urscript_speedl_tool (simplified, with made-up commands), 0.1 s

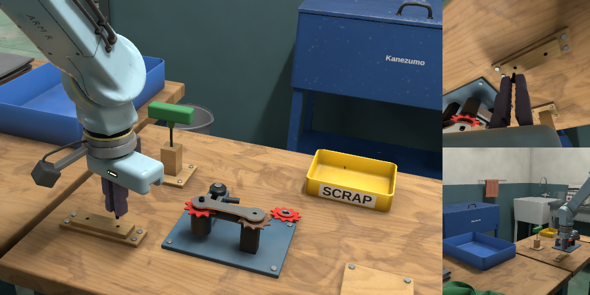R -135 416 582, 0 100 0, -82 0 57, 6. Camera 1272, 2 48 88, 100 -4 0

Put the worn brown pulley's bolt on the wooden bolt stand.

speedl(in_tool([0.000, 0.002, 0.015, 0.00, 0.00, 0.00]), a=5)
rq_move(255)
